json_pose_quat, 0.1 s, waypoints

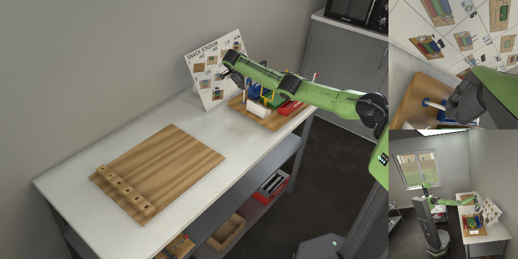R 281 -745 983, -53 26 -80, -3 -96 -29, 0, tips 16 38 124, 22 47 125, 3 52 126, -13 50 121. Base. Camera 948 518 1917, -24 -72 -65, -95 32 0
{"arm": {"position": [0.281, -0.745, 0.983], "rotation": [0.147, -0.950, -0.026, 0.276], "gripper": 0.000, "thumb": [0.016, 0.038, 0.124], "index": [0.022, 0.047, 0.125], "middle": [0.003, 0.052, 0.126], "ring": [-0.013, 0.050, 0.121]}, "base": [0.000, 0.000, 0.000]}

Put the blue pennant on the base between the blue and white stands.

{"arm": {"position": [0.279, -0.743, 0.973], "rotation": [0.152, -0.948, -0.027, 0.278], "thumb": [0.016, 0.049, 0.120], "index": [0.021, 0.041, 0.122], "middle": [0.004, 0.047, 0.124], "ring": [-0.013, 0.050, 0.120]}}
